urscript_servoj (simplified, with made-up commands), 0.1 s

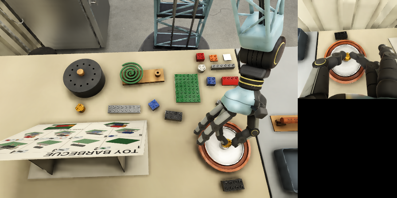R joints 13 52 37 124 42 -53 48, 751 141 84, 72 -9 -68, -8 -100 5, 8, tips 0 -15 175, 30 99 175, 0 16 177, -30 99 175. Torso joints 510. Camera 871 -89 666, -38 -7 -92, -9 100 -4
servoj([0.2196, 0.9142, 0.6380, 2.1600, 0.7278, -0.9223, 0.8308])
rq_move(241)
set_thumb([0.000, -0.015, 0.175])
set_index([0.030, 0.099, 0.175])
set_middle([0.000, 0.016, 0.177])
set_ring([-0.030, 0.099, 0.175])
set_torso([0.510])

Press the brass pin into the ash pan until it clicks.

servoj([0.2223, 0.9200, 0.6383, 2.1586, 0.7170, -0.9226, 0.8368])
rq_move(255)
set_thumb([0.000, 0.019, 0.154])
set_middle([0.000, -0.038, 0.139])
